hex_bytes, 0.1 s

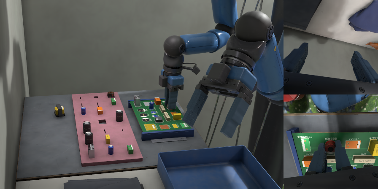R 127 657 1392, 0 100 1, 37 1 -93, 22. L 144 385 729, -43 73 -53, 60 -20 -77, 94. Base. Camera 700, 1 41 91, 100 -3 0

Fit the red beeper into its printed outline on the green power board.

8008007F8800800800CF8800800800800800800000800800800
